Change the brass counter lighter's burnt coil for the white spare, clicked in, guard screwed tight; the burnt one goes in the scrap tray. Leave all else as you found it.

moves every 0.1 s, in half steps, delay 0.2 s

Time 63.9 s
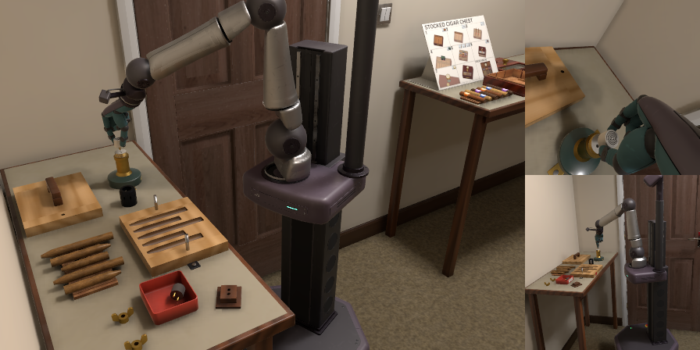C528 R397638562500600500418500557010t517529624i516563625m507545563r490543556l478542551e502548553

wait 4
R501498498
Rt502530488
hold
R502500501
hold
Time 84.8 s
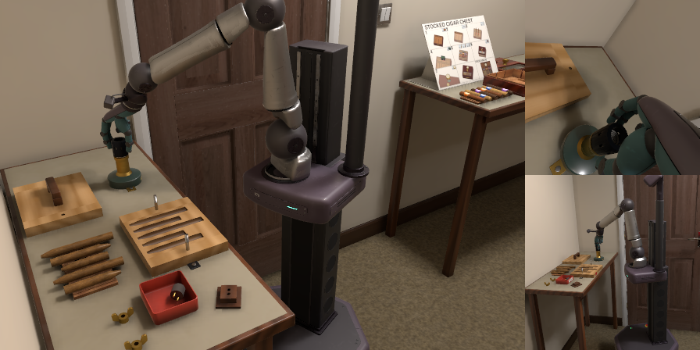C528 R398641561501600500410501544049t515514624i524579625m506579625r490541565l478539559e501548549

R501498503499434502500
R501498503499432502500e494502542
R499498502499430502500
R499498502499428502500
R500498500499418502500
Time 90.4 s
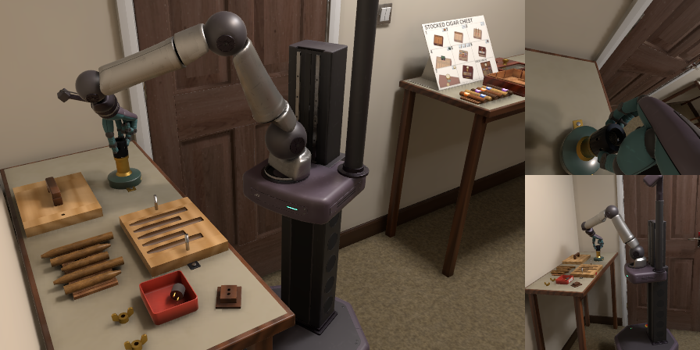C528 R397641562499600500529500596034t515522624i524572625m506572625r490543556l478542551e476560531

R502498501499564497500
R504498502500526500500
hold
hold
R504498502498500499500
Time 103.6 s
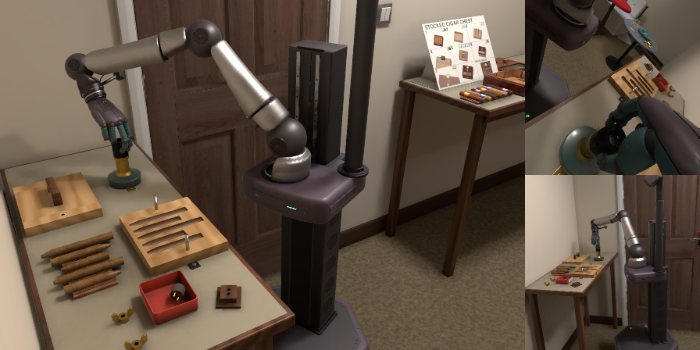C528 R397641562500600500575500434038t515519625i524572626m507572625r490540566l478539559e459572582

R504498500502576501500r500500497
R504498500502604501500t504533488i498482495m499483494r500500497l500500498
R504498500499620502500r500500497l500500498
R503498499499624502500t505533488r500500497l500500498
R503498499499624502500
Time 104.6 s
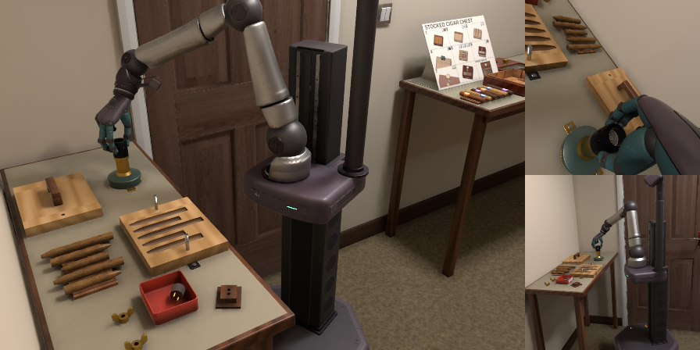C528 R397642562501600500438501421033t515522624i524571625m506571625r490541558l478541553e487553574

R503498499502594501500
R503498499502580501500r499501499
R503498499502570501500
R503498499502568501500
R501498498500566500500e507498461
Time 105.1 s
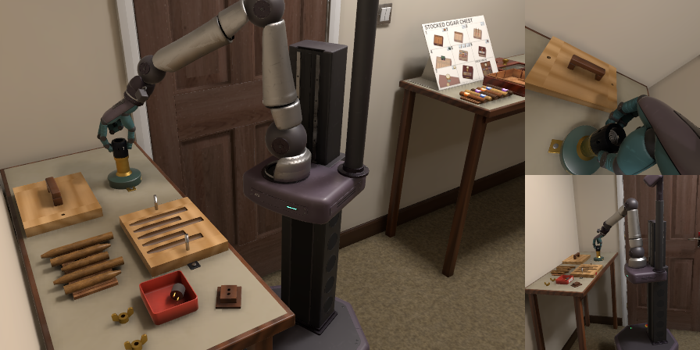C528 R397642562501600500401501487033t516523624i524572625m505571625r490542556l478542551e501548561

R501498498500566500500
R501498498502566501500
R501498498503576499500t502533488r500501500
R501498498503586499500
R500498500503596499500
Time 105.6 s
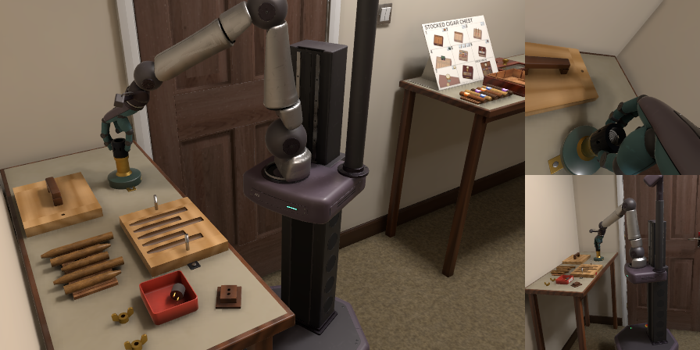C528 R397642562500600499408500539033t516523624i524572625m505571625r490542556l478542551e502548553

R500498500503608499500
R502498501503618499500
R502498501502622501500
R502498501500620500500
R502498501501600498500
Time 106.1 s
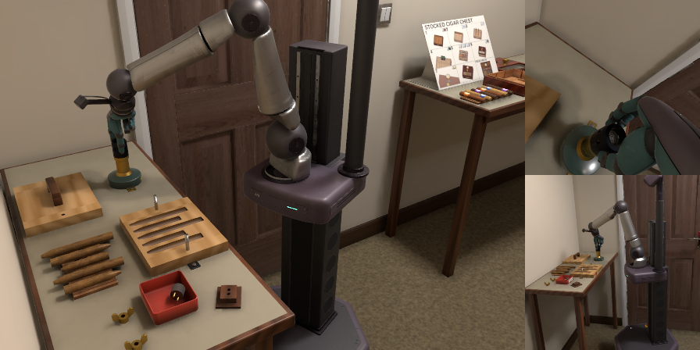C528 R397642562500600500466500594034t515523624i524571625m505571625r490543556l478542551e492551543

R502498501501578498500
R504498502500556500500t510533489m500482494
R504498500498540499500
R506498501498522499500t514533489m499482493
hold
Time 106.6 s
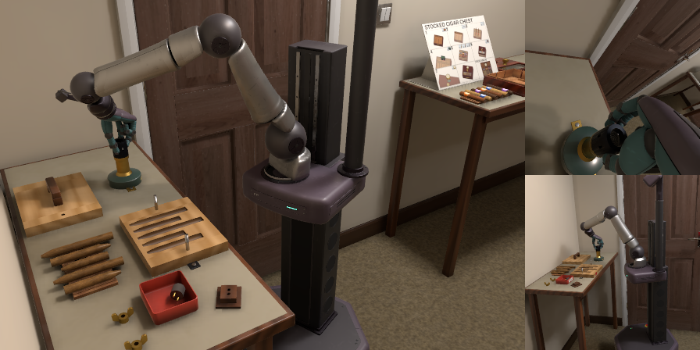C528 R397642562500600501531500595033t508523624i525570625m507572625r490543556l478542551e475560533

Rt516534489
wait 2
Rt512525494i497488497m499487496
Rt503507499i499497499m500496499
Rt499499500i500501500m500501500
R504498500500502500500t500497500i500503500m500504500
Rt500495499i500505500m500506500
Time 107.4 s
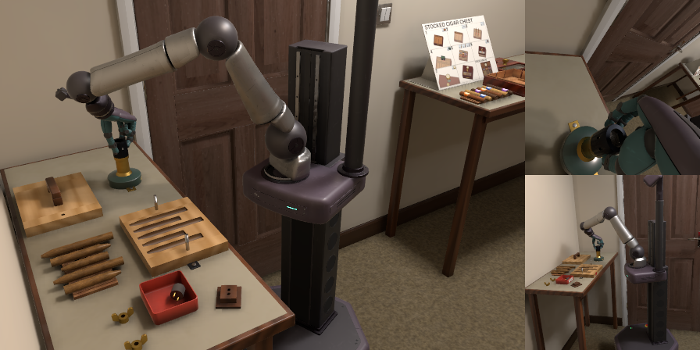C528 R397642562500600500537500593034t508521624i525570625m506572625r490543556l478542551e473561532

R502496501500500500500t504482499i500518500m500517500r500498504l500499504
R502478501500492500500t505484500i499517500m500513500r500499503l500499503
R502456501500484500500t505490501i498510500r500498507l501498506
R502442501500472500500t503499501
R504440500499464502500t502501500r500499505l500500503
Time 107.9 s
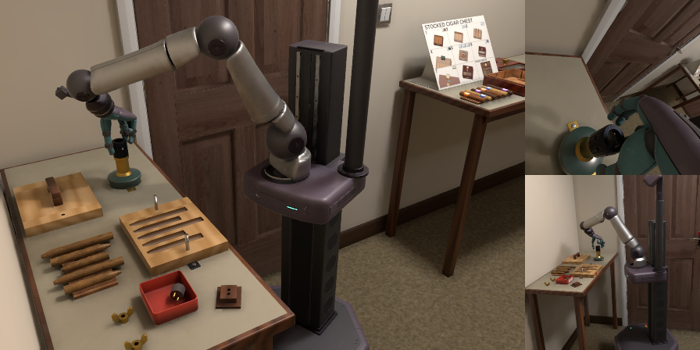C528 R397640562500600500535500594068t512505624i525588625m506588625r490541559l478540554e474561533

R516444499500460509500r500500502l500500502
R530446500502460517500r500500502
R544450498505464525500
R551454498505466530500l501500501
R553456498507468531500
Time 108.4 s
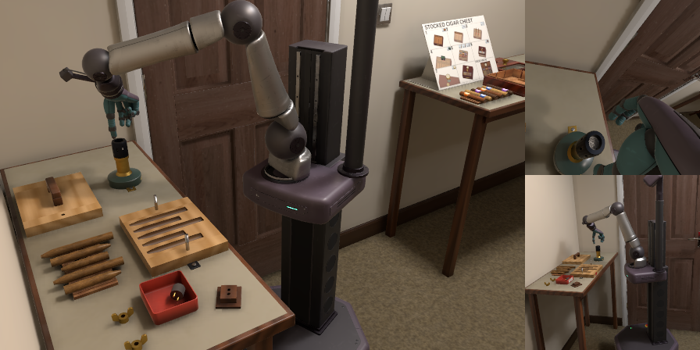C528 R400627562493600500508500600068t514505624i524588625m506588625r490540566l478539559e487554538

R553458498508470531500
R548462498508474527500
R539468498508478523500
R523480499506486514500
hold
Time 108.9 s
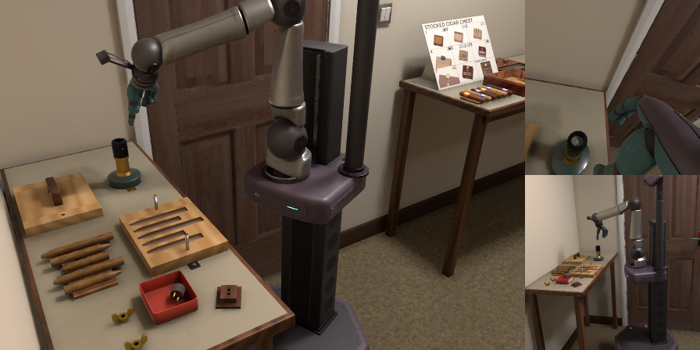C528 R411617561470595502484493599068t515505624i524588625m506588625r490540566l479539560e513547555

hold
hold
hold
hold
hold
R499500502
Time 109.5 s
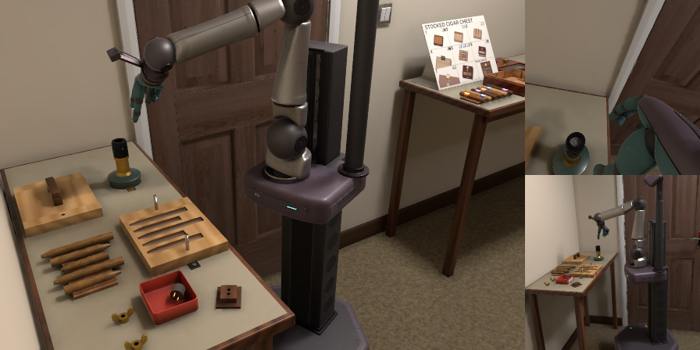C528 R413615561466594502481491598068t515505624i524588625m506588625r490540566l479539560e519547560

R498500504
hold
hold
R502500501
hold
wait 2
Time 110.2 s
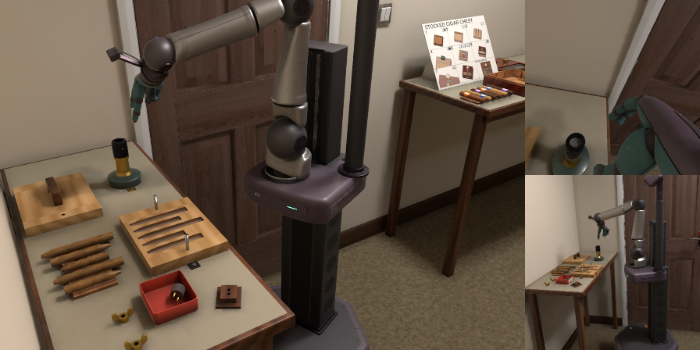C528 R412615561466594502481491598068t515505624i524588625m506588625r490540566l479539560e519547560

hold
hold
hold
hold
hold
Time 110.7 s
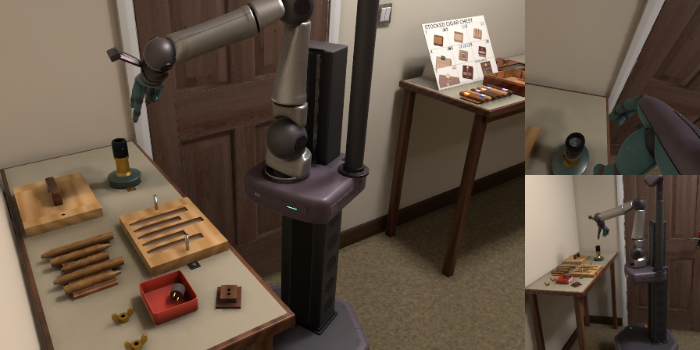C528 R413615561466594502481491598068t515505624i524588625m506588625r490540566l479539560e519547560

done
